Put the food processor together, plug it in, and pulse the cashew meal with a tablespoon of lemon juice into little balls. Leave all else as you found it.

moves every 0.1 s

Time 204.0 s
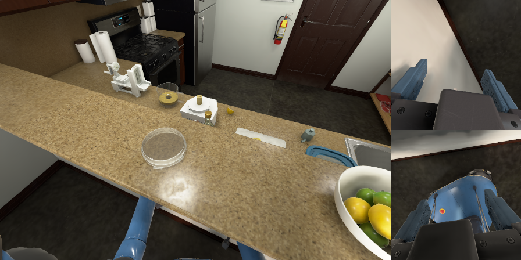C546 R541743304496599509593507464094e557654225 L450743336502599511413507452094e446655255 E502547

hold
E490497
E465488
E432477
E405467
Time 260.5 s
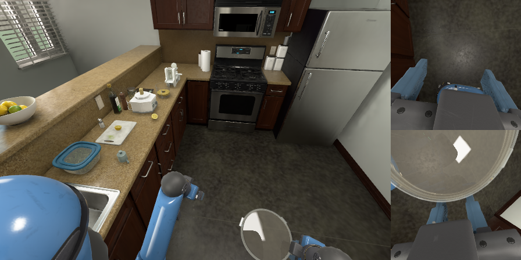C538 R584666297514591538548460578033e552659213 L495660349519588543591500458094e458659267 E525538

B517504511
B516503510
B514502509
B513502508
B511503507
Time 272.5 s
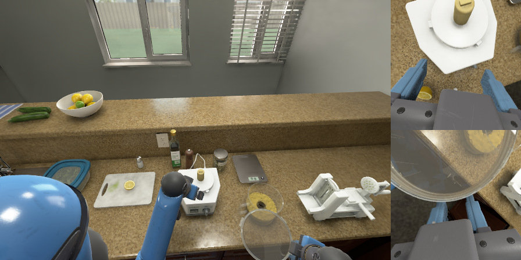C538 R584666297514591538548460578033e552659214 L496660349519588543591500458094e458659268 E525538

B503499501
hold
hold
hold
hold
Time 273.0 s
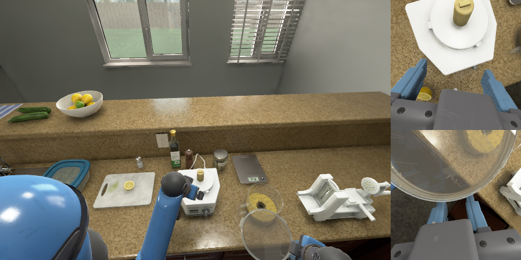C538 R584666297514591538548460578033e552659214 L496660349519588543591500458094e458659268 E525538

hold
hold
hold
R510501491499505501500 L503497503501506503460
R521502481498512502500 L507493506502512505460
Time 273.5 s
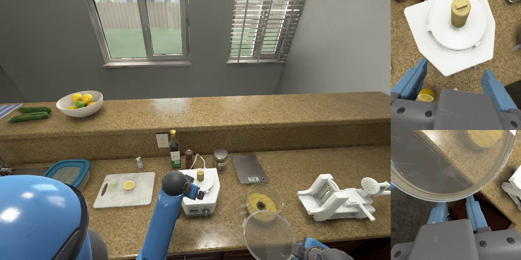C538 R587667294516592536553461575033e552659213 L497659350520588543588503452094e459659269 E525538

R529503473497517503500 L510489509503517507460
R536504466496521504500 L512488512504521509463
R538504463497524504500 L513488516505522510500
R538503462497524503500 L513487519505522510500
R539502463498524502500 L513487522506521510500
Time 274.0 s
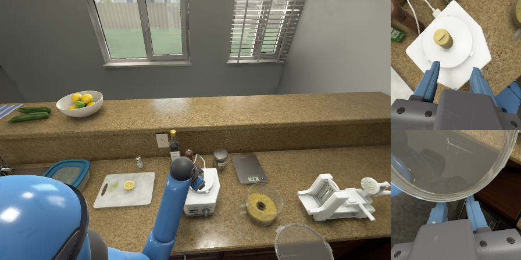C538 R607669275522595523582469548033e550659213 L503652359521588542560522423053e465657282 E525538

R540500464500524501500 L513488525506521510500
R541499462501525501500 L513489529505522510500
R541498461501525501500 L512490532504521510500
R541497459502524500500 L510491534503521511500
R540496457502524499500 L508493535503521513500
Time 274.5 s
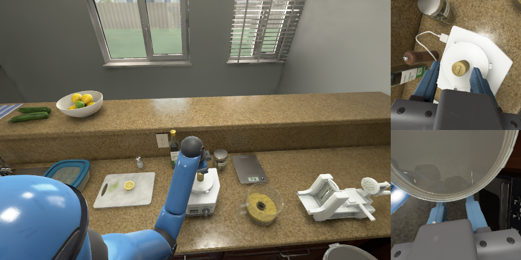C538 R630669253529595514595471505033e553659217 L510647376520589540518537409053e473650298 E525538

R538495454502523499500 L506495536501521513500
R535494452502522499500 L504496536500521513500
R532493451501522498500 L502497535499520512500
R529492450501522498500 L500498533497520512500
R527491448502521497500 L498498531496521512500
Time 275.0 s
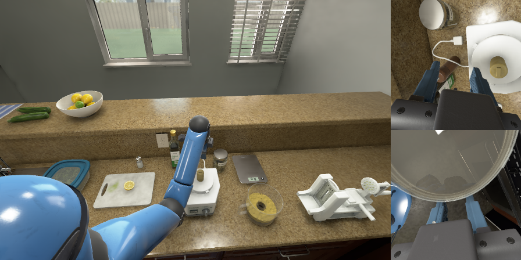C538 R647665226534594504588469464033e563658219 L512645396512595530471533410053e479638317 E525538

R526490447502519496500 L498499528496521511500
R524489448501518495500 L498499524495521510500
R522488450500517494500 L497499520494522509500
R517489458500514495500 L498499517494522508500
R512491470500510496500 L500499514494522507500
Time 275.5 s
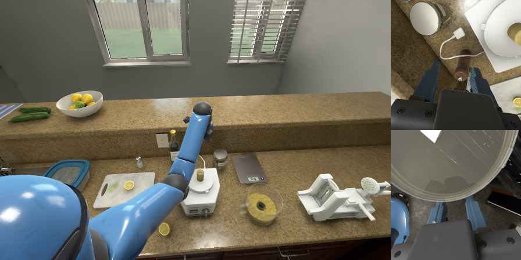C538 R659660201541591494570464439033e572657215 L511645408504599516432514428053e482624331 E525538

R507495484500505497500 L501499511494523506500
L502499508494523505500
L504499506495523504500
L506498506496523503500
L508498505496524502500
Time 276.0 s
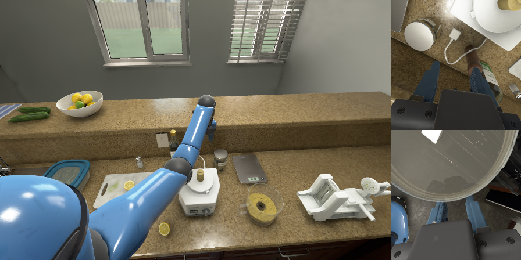C538 R660660198543590492568462437033e573657214 L514645412500600504406502465053e485612338 E525538

L508498503496524501500
L507498503497520500500
L506498503498515500500
L503499501499508500500
hold
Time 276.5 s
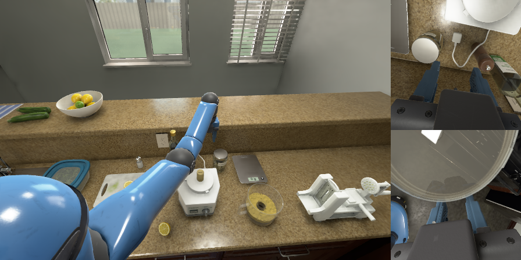C538 R660660198543590492568462437033e573657214 L517644413500600499400500493053e487604341 E525538

R499499500501501499500
hold
hold
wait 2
R500499499
hold
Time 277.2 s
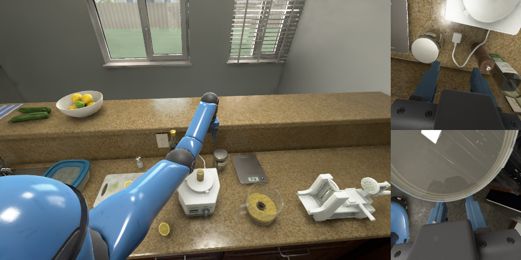C538 R660660198543590492567462436033e573657214 L517644413500600500400500492053e487604341 E525538

hold
hold
R500501500 L500502500
R500507500e500508500 L500507500e500509500
R499515500e501517500 L500515500e500518500
R499521500e500522500 L500522500e500523499
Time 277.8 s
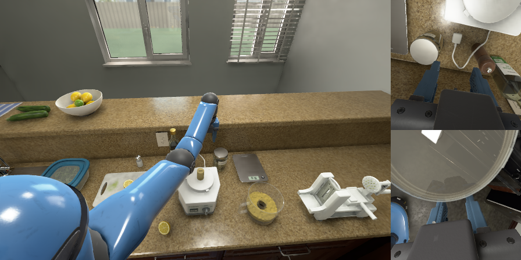C538 R660660198543590492567462436033e573657214 L517644413500600500400500492053e487604341 E525538

R500524500e498522500 L500525500e500523499
R500525500e498521500 L500525500e500523499
R500522500e499521500 L500523500e500522499
R500520500e500521500 L499520500e500522500
R500519500e501521500 L499519500e500522500
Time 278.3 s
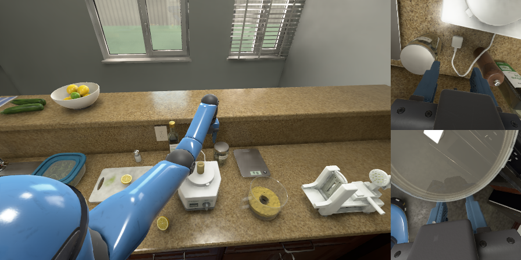C538 R660661198543590492567462436033e572657214 L517646413500600500400500492053e487605341 E525538

R500515500e503520499 L500516500e500520500
R500508500e504514499 L500509500e500514500
Re502505500
hold
hold
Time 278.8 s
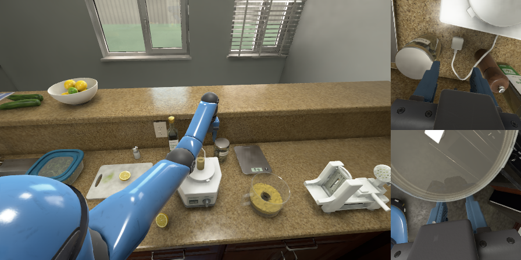C538 R660659198543590492567462436033e573657214 L517644413500600500400500492053e487604341 E525538

hold
hold
L499511500501501499500
L499523500
L498530500502501498500
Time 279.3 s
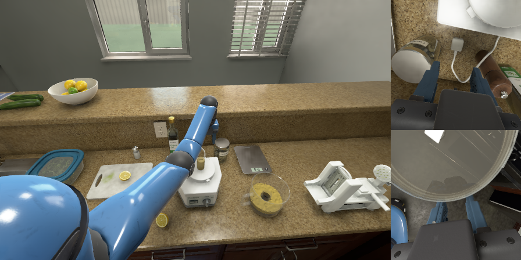C538 R660660198543590492567462436033e573657214 L516649413501600500400501493053e487607340 E525538

R499499500 L498531500502501498500
L498532500502501498500
L498532500502501498500
L498533499502501498500
L499532500502501497500
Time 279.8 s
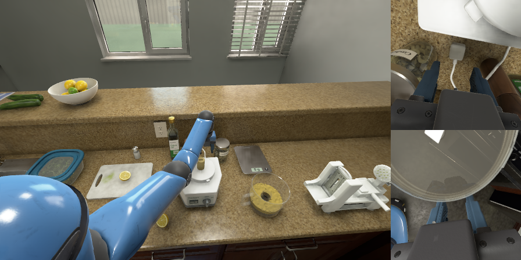C538 R660659198543590492567462436033e573657214 L516667413505600504400505495053e484615336 E525538

L499532500
L498530500501501498500
L499524501
L500518501501500499500
L501514501
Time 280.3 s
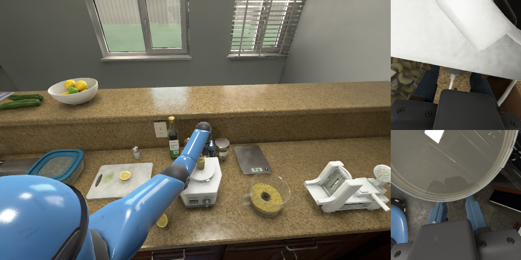C538 R660659198543590492567462436033e573657214 L515682413508600505400508497053e483617335 E525538

L500514500
L501513501
L501513501
hold
L500502500
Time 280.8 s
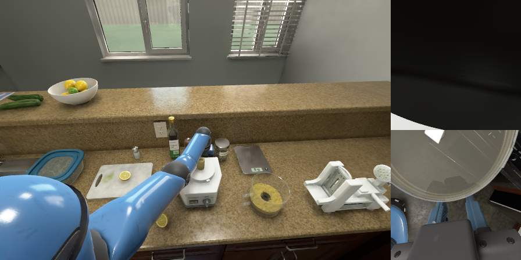C538 R660659198543590492567462436033e573657214 L516689414508600505400509497053e483615337 E525538

hold
hold
L500499499500500500460
L499500499500500500460
L499500500500500500460
hold
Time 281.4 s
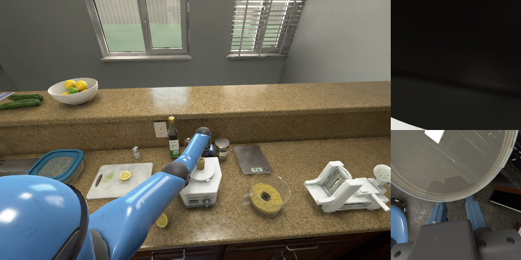C538 R660660198543590492567462436033e573657214 L516689414508599506400509497045e483615337 E525538

L500499500500500500460
L500500500500500500490
L500500500500500500490
L500500500500500500490
hold
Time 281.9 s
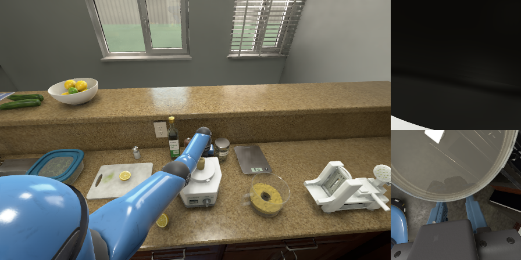C538 R660659198543590492567462436033e573657214 L516689414508600506400508497036e483615337 E525538

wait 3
R500497500 L500498500
R500491500e500492500 L500492500e499494499
R500483500e500484500 L499483500e499486499
R500477500e501479500 L499476500e499482499
R499475499e503479499 L499474499e499483498
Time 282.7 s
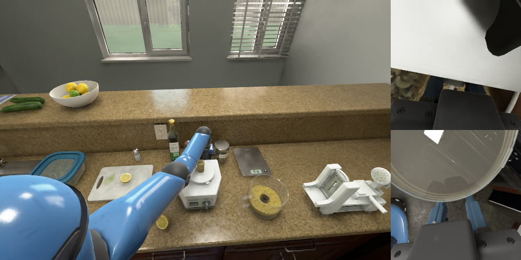C538 R660658198543590492567462436033e574656214 L516688414508599506400509497036e483615336 E525538

R499477499e502480500 L500478499e500482499
R500481500e500481500 L500482500e500481500
R500482500e500481500 L500482500e500482500
R500482500e499481500 L500481500e500482499
R500481500e499481500 L500481500e500481499
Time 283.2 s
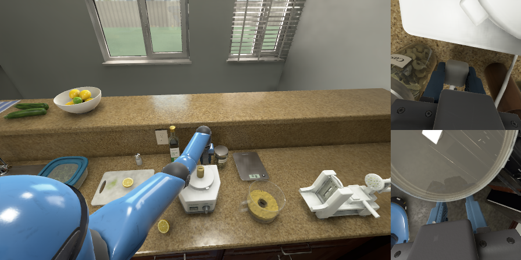C538 R660658198543590492567462436033e574656213 L516687413508600505400508497036e483616336 E525538

R499483500e498481501 L499483500e500480500
R499490500e495485501 L499490500e500482501
Le500490500
hold
hold
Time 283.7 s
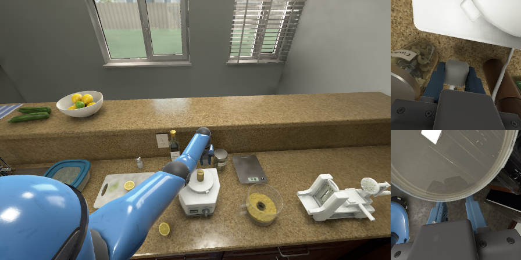C538 R660660198543590492567462436033e573657214 L516689414508599506400509497036e483615337 E525538

hold
L500497500
L499487498501500501500
L499476497501500502500
L499471496500500502500
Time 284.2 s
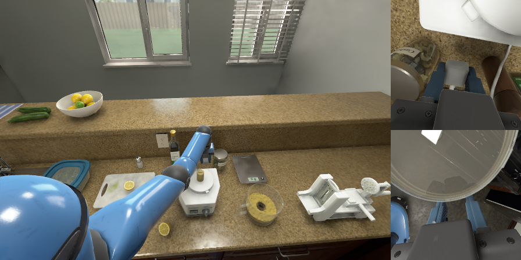C538 R660660198543590492567462436033e573657214 L516684413507600506400507497035e483618335 E525538

L499468496500500502500
L499468494501500502500
L499468492502500502500
L499470488504499500500
L499471484505498498500
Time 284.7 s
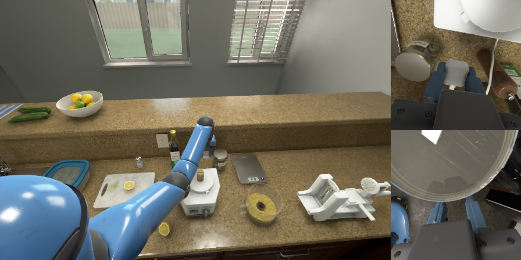C538 R660660198543590492567462436033e573657214 L515667409505599510400505496035e483624330 E525538

L498474480507497497500
L498476478508497496500
L499477477508497496500
L499477477508497496500
L496480477508495495500
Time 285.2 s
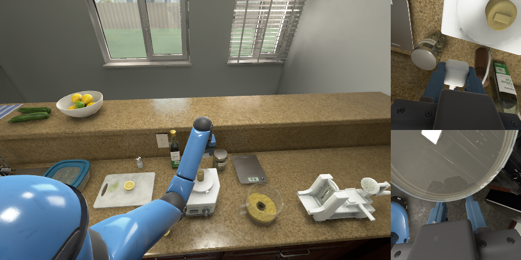C538 R660660198543590492567462436033e573657214 L514653397511596525401514491035e480636319 E525538

L493483476507492494500
L488488475506488492500
L483494475505485491500
L480497476503483491500
L479498476503482492500
